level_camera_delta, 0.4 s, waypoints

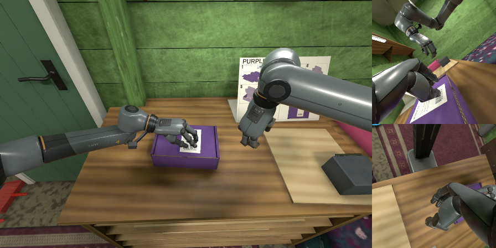R 231 386 337, 47 82 33, -67 58 -46, 39, tips 17 19 124, 26 75 125, 6 75 125, -13 40 66. L 10 471 370, 57 82 -4, -82 57 7, 19, tips 16 -30 124, 25 -66 128, 6 -66 128, -13 -41 60. Base. Head 0 45. Camera 580, 0 71 71, 100 0 0

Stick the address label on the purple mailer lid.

R499495500500500500554t500471499i503528500m500529500r500500500 L421468508500500500577t500545497i504459495m500458497r500501506 B500500500
